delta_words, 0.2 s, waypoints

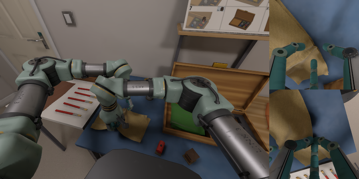R -95 462 280, 0 100 5, -97 1 -25, 0, tips 0 -10 147, 4 2 147, -6 5 146. L -54 471 419, 1 100 4, 31 -4 95, 47, tips 0 32 146, 27 -16 147, -27 -16 147. Base. Head 15 40. Camera 525, 0 65 76, 100 0 0

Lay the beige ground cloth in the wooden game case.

R left 1 tipaway 2 tipright 1 open 12t500517490i477487483m519488486 L down 6 away 1 tipaway 1 ccw 1 close 1t500499500i500501500m500501500 B500500500
